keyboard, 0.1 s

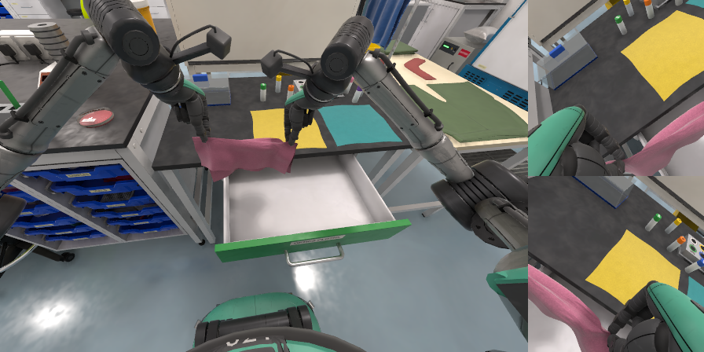R 72 289 345, -6 97 -22, -18 21 96, 0, tips 12 43 123, 16 56 125, 6 45 63, -10 43 56, -22 42 51. L -128 264 325, 12 98 -18, 7 -19 -98, 0, tips 11 -42 123, 17 -53 124, 6 -45 63, -10 -43 56, -22 -42 50. Base. Head -8 42. Camera 1249, 2 78 62, 100 -2 0

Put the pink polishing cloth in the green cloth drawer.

R> d10 f4 s3 L> d11 f3 s3 k1
